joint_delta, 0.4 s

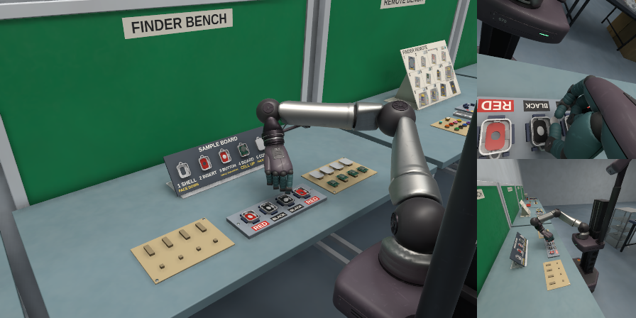R joints 45 71 90 88 -35 104 -100, 433 36 51, -7 -5 -100, -86 52 3, 1, tips 18 34 106, 19 57 108, 7 44 68, -10 41 60, -22 41 54. Torso joints 524. Base. Camera -222 682 625, 72 -53 -46, -60 -80 -1

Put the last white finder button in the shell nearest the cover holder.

R574472432484512490463499t500502499i501498499m500500500r500500500l501500499 B500500500
